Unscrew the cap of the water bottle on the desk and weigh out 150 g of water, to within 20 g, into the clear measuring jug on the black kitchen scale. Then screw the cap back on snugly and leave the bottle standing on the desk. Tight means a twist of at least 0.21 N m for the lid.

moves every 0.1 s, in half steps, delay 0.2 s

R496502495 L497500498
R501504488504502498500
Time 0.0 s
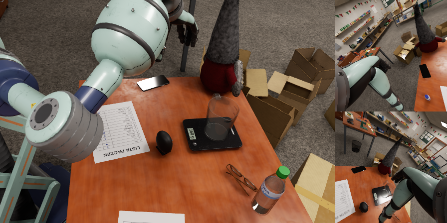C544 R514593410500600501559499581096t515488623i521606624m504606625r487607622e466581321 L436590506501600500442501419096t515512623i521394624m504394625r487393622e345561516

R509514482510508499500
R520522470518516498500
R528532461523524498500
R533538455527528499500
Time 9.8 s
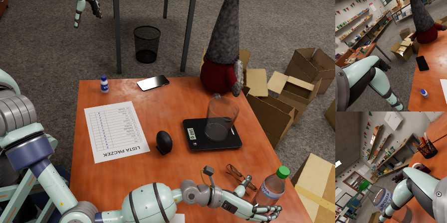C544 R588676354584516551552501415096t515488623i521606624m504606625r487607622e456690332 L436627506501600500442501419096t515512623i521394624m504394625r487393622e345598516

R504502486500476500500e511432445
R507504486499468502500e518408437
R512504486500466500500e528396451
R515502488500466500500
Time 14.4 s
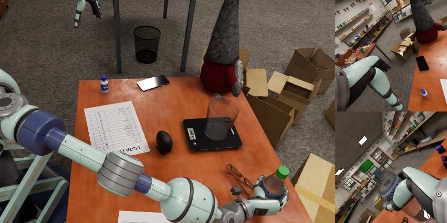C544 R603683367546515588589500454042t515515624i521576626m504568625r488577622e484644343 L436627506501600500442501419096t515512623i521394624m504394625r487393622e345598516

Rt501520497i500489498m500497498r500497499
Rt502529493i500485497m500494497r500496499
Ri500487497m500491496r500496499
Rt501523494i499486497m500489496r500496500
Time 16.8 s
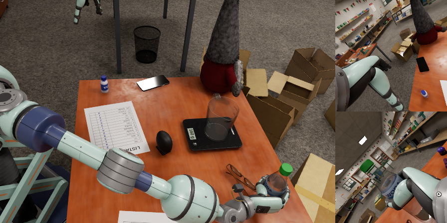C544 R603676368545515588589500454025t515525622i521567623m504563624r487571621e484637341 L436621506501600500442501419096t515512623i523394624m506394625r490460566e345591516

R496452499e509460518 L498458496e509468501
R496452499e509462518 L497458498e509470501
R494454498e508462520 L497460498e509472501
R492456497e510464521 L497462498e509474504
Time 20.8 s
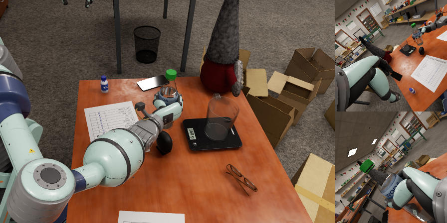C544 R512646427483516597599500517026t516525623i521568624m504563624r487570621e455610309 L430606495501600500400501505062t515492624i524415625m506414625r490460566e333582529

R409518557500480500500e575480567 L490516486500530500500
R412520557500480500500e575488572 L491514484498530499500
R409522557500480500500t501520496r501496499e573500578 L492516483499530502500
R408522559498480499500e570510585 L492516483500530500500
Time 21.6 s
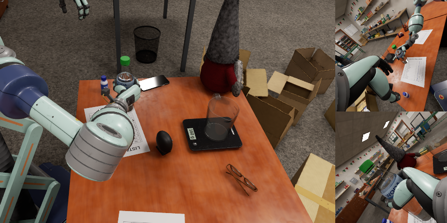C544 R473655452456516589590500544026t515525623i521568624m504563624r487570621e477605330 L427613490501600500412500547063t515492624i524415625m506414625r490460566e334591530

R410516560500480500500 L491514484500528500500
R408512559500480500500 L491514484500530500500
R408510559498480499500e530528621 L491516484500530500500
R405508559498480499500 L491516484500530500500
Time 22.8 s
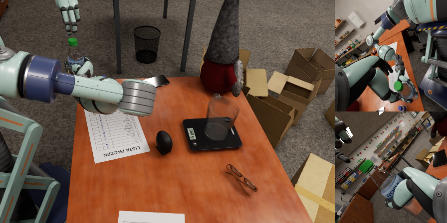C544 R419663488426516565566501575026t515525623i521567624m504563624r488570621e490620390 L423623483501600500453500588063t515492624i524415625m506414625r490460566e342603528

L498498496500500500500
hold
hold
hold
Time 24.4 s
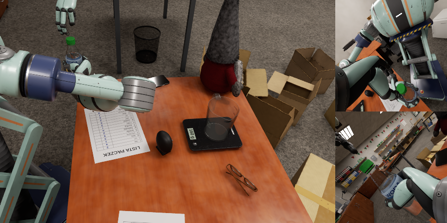C544 R418663489425516564565501576026t515525623i521568624m504563624r488570621e490620390 L423623483500600500527500596054t515487624i524418625m506418625r490460565e359594520

L497510498501550498500e533462469
L496524502501526498500e518488483
L495534504501516498500e516510491
L495536504500514500500e514520493
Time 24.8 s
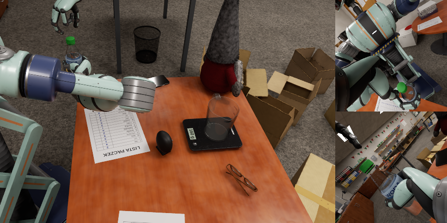C544 R418663488425516564565501576026t515525623i521568624m504563624r488570621e490620390 L423624482500600500565500576051t515486624i524420625m506420625r490460566e364585515

L494538501500514500500
L494532501500512500500t500498500i500502500m500501500
L496526499501510498500t500497500e514518493
L496518499501508498500t500491499i500504499m500504499r500500498e513506492
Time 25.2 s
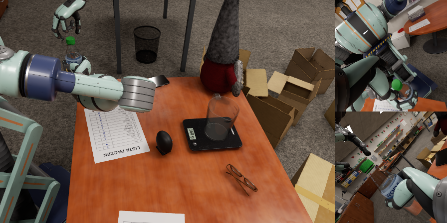C544 R418663488425516564565501576026t515525623i521568624m504563624r488570621e490620390 L422632484500600500574500567051t515486624i524420625m506420625r490460566e365588515

Lt500499500i500501500m500501500r500500499e510502492
L497500498r500500501
Lr500500501
Lt500499500i500501500m500501500
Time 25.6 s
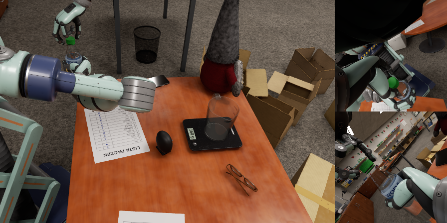C544 R418663488425516564565501576026t515525623i521568624m504563624r488570621e490620390 L422636485500600500577500563043t515481624i524423625m506423625r490460565e365587514

Lt500495500i500505500m500505500
hold
Lt500496500i500505500m500504500
Lt500496500i500505500m500504500
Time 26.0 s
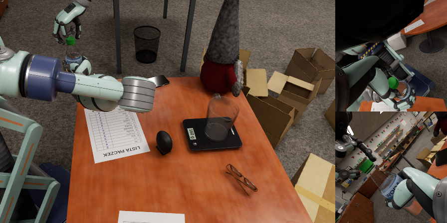C544 R418663488425516564565501576026t515525623i521568624m504563624r488570621e490620390 L422636485500600500577500563043t515482624i524424625m506424625r490460566e365587514

Li500505500m500504500
Lt500496500i500505500m500504500
Lt500496500i500505500m500504500
Lt500499500i500505500m500504500
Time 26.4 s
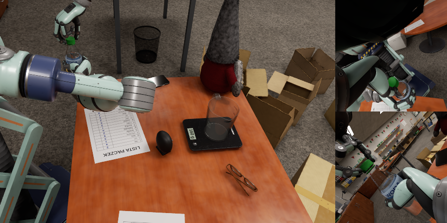C544 R418663488425516564565501576026t515525623i521567624m504563624r488570621e490620390 L422636485500600500577500564031t515476624i524432625m506430625r490460566e365587514

Lt500501500i500501500m500504500
Lt500499500i500501500m501500500
Lt501486496i499506498m500504498r500500499
Lt502474492i498512496m500509496r500500497
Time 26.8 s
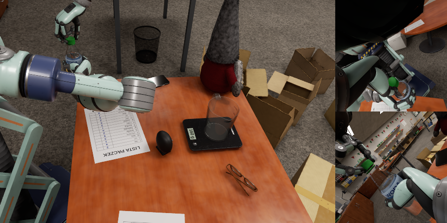C544 R418663488425516564565501576026t515525623i521568624m504563624r488570621e490620390 L422636485500600500577500564028t515477625i524435626m506434625r490460566e365587514

Lm499510496
Lr500500497
Lr500500497
Lr500500497
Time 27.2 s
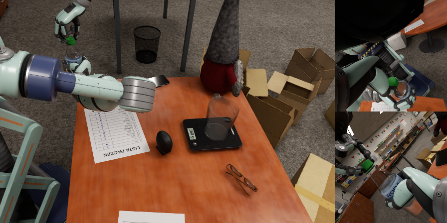C544 R418663488425516564565500576026t515525623i521567624m504563624r488570621e490620390 L422636485500600500577500564024t515473624i524436625m506434625r490460563e365587514

Lr500500497
hold
L498498496500498500500r500499497
L498498496500488500500
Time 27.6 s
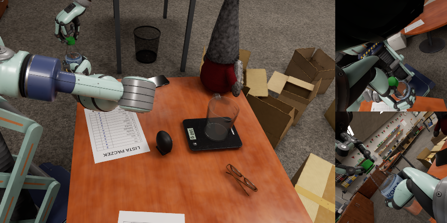C544 R418663488425516564565500576026t515525623i521567624m504563624r488570621e490620390 L422636485500600500577500563024t515473624i524436625m506434625r490460560e365587514

L498498496500474500500
Rt504520495r500496499 L497498498500458500500t504477493i498512496m500511496r500499499
L497498498500446500500t505473491i498514496m500513495e475508519
L497498498500442500500t507470489i498514495m500515494r500499499
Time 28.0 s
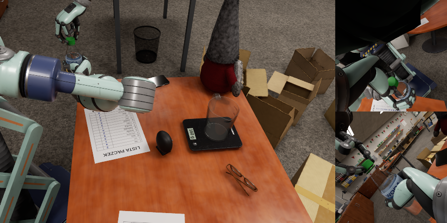C544 R418663488425516564565500576026t515525623i521567624m504563624r488570621e490620390 L422636484500600500571500570024t513473624i524436625m506434625r490459557e364587515

L497498498501442498500t509469488r500499499
L498498496501440498500t512469488m499517493e464502522
L499496497500440500500t515469488i497511496
L499496497500450500500t518469488
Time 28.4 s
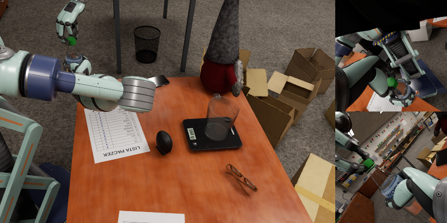C544 R418663488425516564565501576025t515525623i521568624m504563624r488570621e490620390 L422636484500600500534500594021t506472623i524440624m508432625r490457556e353587522

L498498499500462500500
L498498499501478498500t519469488m497520492
Lt509472489i499509497m497522491
Rt498518496r500497499 L501498498501498498500t496485494i499508498m499513496
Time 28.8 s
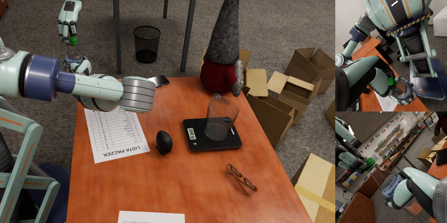C544 R419663489425516564565501576024t518526623i520568624m504561624r488569621e490620390 L422636484499600499503501600008t520463621i522446622m508433625r490457556e347586525

Rt495518496m500495498 Li499511497
Rr500499501 L498498499500496500500t495489495
Rt494518495 L497498501500478500500t496492497i499511497m500505499e493498503
L499498502503454499500t496494498i498510497
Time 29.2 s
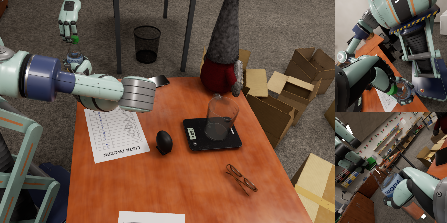C544 R419663489425516564565502576024t520526623i520569624m504560624r487566620e490620390 L422636484500600500500500600000t522452619i523444624m506445622r490457556e346586525

Rt494518495r500497499 L499496502503426499500t495495499i498509497m500504499
L499498502503408499500i498509497e439470512
L499498502501406498500t496494498
L500496500501412498500t497494498i499508498e461438491
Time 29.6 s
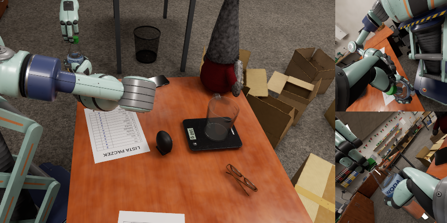C544 R419663489425516564565503576023t518527623i520570624m504560624r487565621e490620390 L422636484499600500462500592000t520455621i523445624m507445624r490457556e335580528

L502496501501420498500t497494498i499507498m499504499
L502496501503432499500
L500498500503440499500e509418458
Rt500516496i500486497m501497499r500500501 L498498499503442499500m500503499
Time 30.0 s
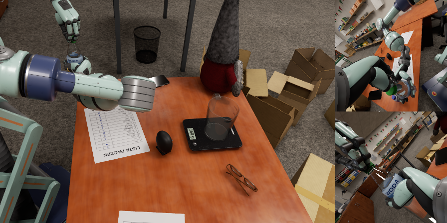C544 R418663489425516564565502576022t514528623i520570624m504559623r487563620e490620390 L422636484500600499416500554000t520456622i523446625m506446623r490457556e328563523

L499498497503450499500
L497500493502460501500t496496499m500501500e540426426
Rt503516496r500497499 L497502493502466501500t496500501i500504499m500499501
L496502495502466501500t496501501r500500501e543454432
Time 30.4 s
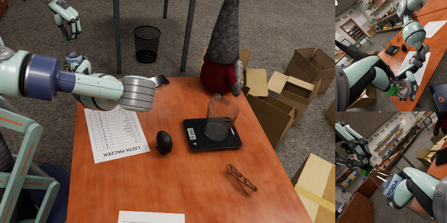C544 R418663489425517564565502576021t512528622i520569624m505559623r487564621e490620390 L422635484500600500402500522000t520456622i523446625m506448623r490457556e330546512

Rt505517496 L493502496500466500500e530486469
L495502497501464498500t497499500i499504499m500501500e514514512
L497502501499452497500r500500501e509536540
L497502501498434499500
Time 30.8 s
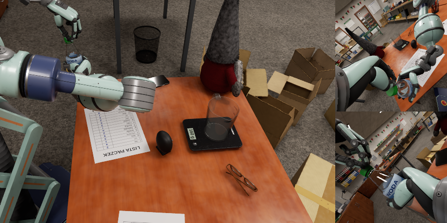C544 R418663488425517564565501576021t512527622i520568624m505559623r487562620e490620390 L422635484499600500400499495000t518457623i524447625m506446624r490457556e336533496

Rt506517496m499498499 L497500498500420500500t499497499i499504499
L498498492502412501500t499498499e559518494
L498498492502404501500t500496498i499504499m500503499e566548520
L497500498500398500500t500494498i499505498m500504498r500500499e573570534
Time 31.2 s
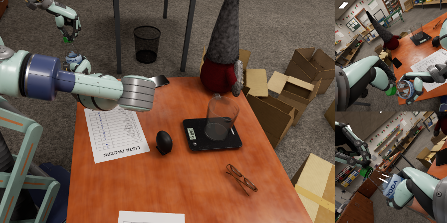C544 R418663489425517564565501576021t512527623i520568624m504559623r487562620e490620390 L422635485500600500414500449000t516458623i523448625m506445625r490457557e342536496

Rt508518495 L494504501500398500500t500492498i499506498m499506498
L496502499499396502500t501492497m499506497e580538481
L497500493499396502500t501490496i498507497m499507497e575562499
L496500492500394500500t501494498i498506498m499505498r500499498e572600533
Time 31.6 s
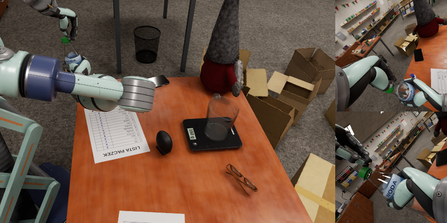C544 R418663489425517564565500576021t511526622i520567624m504558623r487562620e490620390 L423635485501600500470500405000t515456623i524449625m507446625r490457556e356544496

Rt509519496i500490498m501500500 L492502497501400503500t500501500i499502499m500501500r500499499e563622547
L494502501499434502500r500501501e541590532
Lm500499501r500502503
L498502496500496500500r500502504
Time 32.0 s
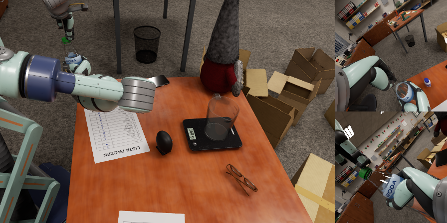C544 R418663488425517564565500576021t513526623i520567624m505558623r487562620e490620390 L423635484500600500541500409000t515458623i523449625m506449624r490456555e368561501

L496500495
Lr500500502
hold
L497500501500500500500
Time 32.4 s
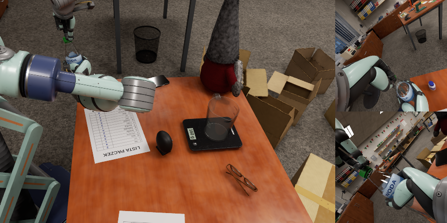C544 R418663488425516564565500576021t514527623i520568624m505558623r487561620e490620390 L422635484500600500545500411000t515459623i523449625m506450624r490459559e368562501

hold
hold
hold
hold
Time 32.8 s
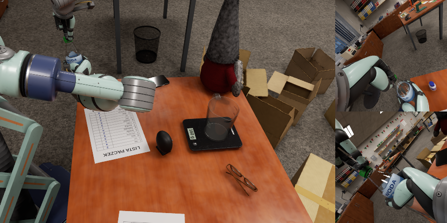C544 R418663489425516564565501576021t515527623i520568624m505559623r487561620e490620390 L422635484500600500545500411000t515459623i523449625m506449624r490458560e368562501

Rt506518495i500488497m499500500r500499500 L498494499500508500500e499516512
L499484497500516500500i500502500e493516517
L499476497498522499500t500506502i501493502m501491502r500501502e488504514
L499470497498526499500t500522502i502477502m501482502r500501504e482482505
